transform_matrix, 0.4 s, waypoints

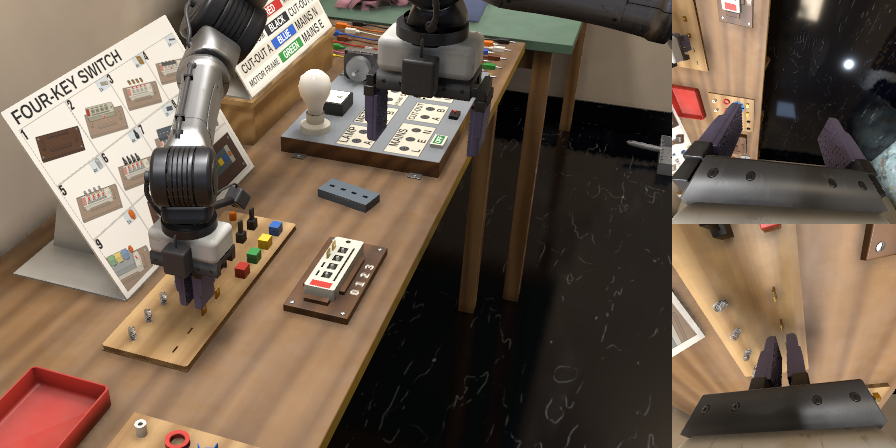R 471 -335 855, -1 0 -100, 0 100 0, 10. L 477 -39 1141, 0 0 -100, 0 100 0, 94. Base. Camera 1263 150 1528, -80 -29 -53, -35 94 0
right matrix: -1.000 -0.002 -0.006 0.471 -0.002 1.000 -0.001 -0.335 0.006 -0.001 -1.000 0.855; gripper: 0.010
left matrix: -1.000 -0.001 -0.001 0.477 -0.001 1.000 0.000 -0.039 0.001 0.000 -1.000 1.141; gripper: 0.094
base: 0.000 0.000 0.000

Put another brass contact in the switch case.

right matrix: -1.000 -0.002 -0.006 0.471 -0.002 1.000 -0.001 -0.335 0.006 -0.001 -1.000 0.830
